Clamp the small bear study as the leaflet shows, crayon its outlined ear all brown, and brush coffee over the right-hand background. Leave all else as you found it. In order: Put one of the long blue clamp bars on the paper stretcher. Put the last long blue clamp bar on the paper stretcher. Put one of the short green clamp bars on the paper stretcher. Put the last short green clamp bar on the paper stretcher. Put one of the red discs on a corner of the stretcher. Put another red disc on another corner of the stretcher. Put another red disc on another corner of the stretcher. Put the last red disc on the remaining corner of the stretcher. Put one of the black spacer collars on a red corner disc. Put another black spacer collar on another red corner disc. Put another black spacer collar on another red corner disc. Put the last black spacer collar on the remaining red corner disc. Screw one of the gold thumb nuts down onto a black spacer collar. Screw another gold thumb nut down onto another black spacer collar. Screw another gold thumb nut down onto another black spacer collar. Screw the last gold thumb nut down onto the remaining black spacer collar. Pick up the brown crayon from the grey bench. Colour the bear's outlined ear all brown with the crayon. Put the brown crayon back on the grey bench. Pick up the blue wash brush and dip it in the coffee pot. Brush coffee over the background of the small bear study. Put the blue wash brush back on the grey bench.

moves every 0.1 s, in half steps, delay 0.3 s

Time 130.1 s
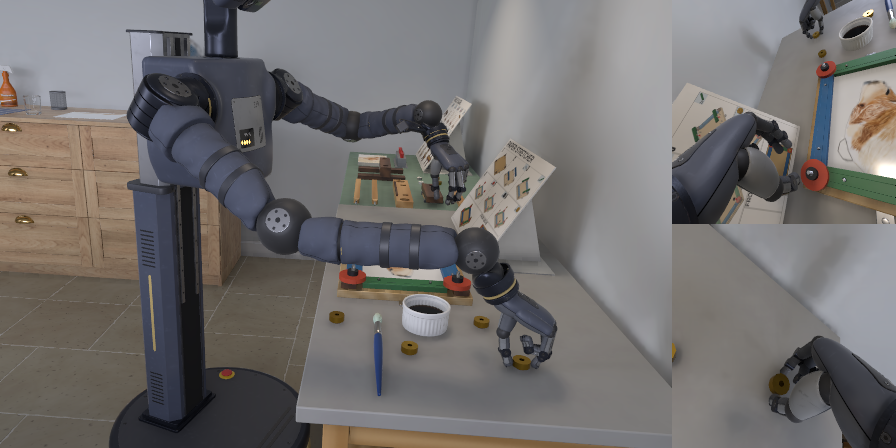C518 R584621451500600500600500493016t515526625i515569625m506544575r490540566l478539560e482571467 L573587586500600500446500584034t515478624i524429625m507429625r490460566l478461560e516556669

Rt501512496i502488497m500500497r500500497l501500497
Rt501514496i502487497m500500497r500500497
R496486514500496500500i501487497m500500497r500500497l501500497
R492460537500492500500m500500497r500500497l501500497
R485446568500484500500m500500497r500500497
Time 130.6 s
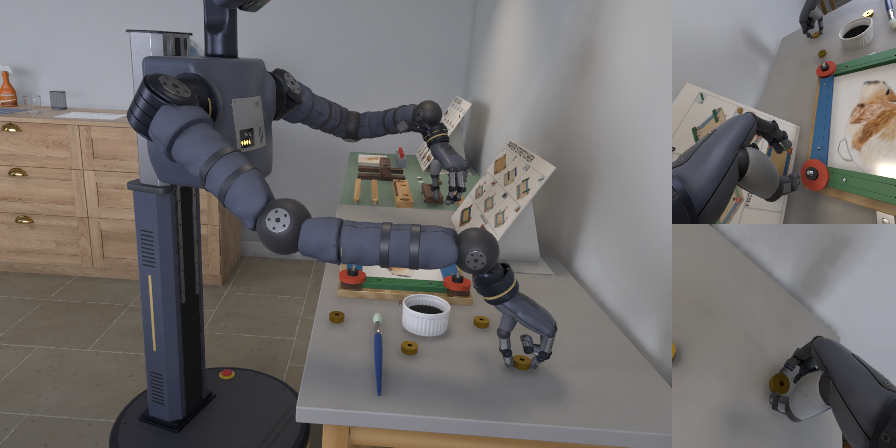C518 R584621451500600500600500493012t515528624i516568625m506544573r490540565l479539559e482571467 L573587586500600500446500584034t515478624i524429625m507429625r490460566l478461560e516556669

R480446595500478500500m500500497r500500497l500500498
R476454614500474500500m500500497r500500497l500500498
R477458621502472501500
R476464623502470501500t500512497i502486496m500500497r500501498l500501498
R475468625502470501500
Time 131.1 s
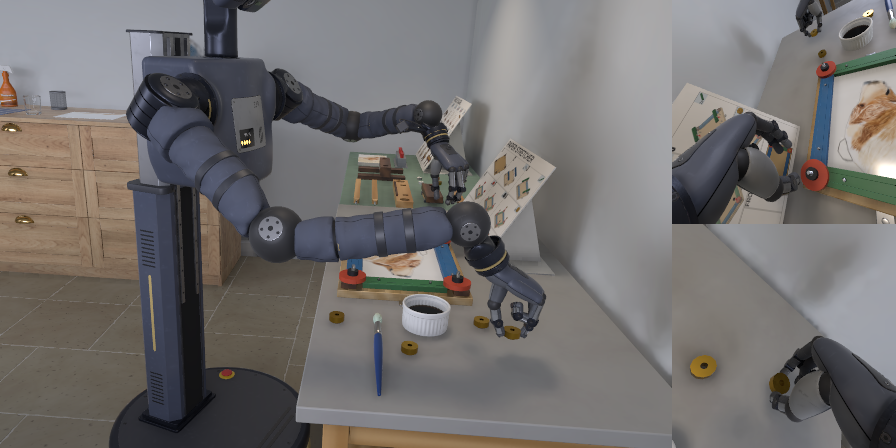C518 R581612464500600500600500504011t516529624i515567625m506544568r491540560l479539554e478575467 L573587586500600500446500584034t515478624i524429625m507429625r490460566l478461560e516556669

R475474625502472501500
R475478625500472500500m500501498r499501499l500501499
R478492611500474500500
R484510581501480503500
R490516548502488501500r500502499l500501499
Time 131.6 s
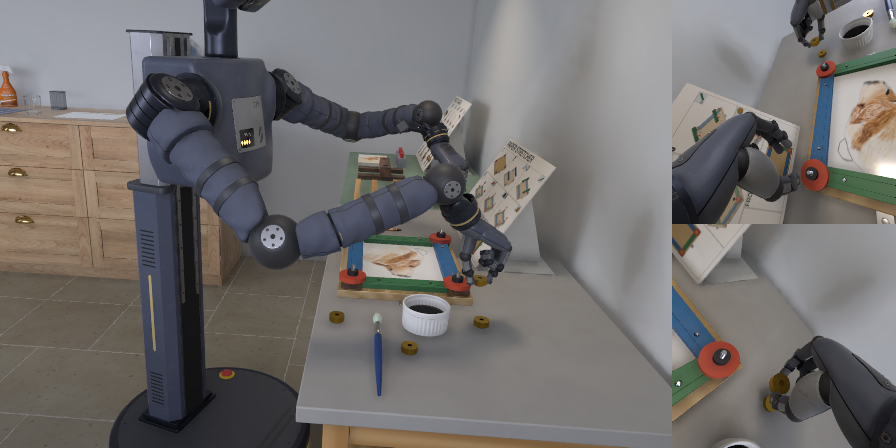C518 R574602497500600500595500530012t515528624i515567625m507544564r491541557l479540552e478580473 L573587586500600500446500584034t515478624i524429625m507429625r490460566l478461560e516556669

R496510519t500511497i502489497
Rt499506499i501493499
Rt499505499i501495499m500500501r500500501l500500501
hold
R498500499m500500502l501499502
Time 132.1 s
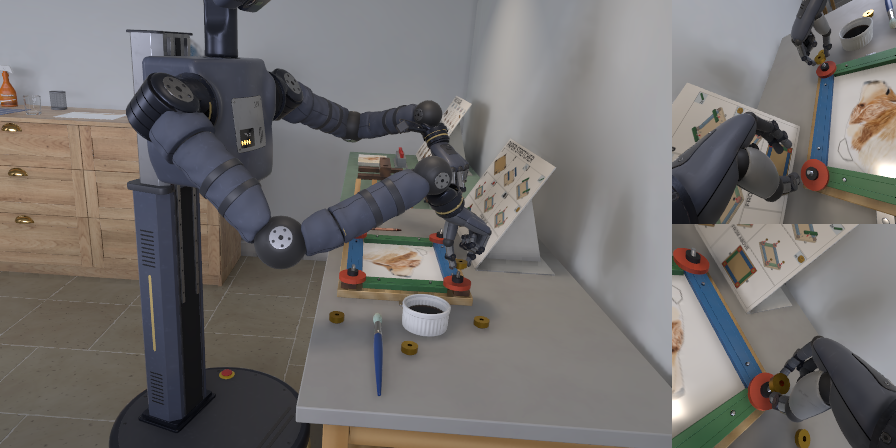C518 R570603516500600500590500544012t515528624i515567625m506545563r490543556l478542551e479583479 L573587586500600500446500584034t515478624i524429625m507429625r490460566l478461560e516556669

R496504500r500500501
R496508500499500502500
R498512499
R500512500
R500514500
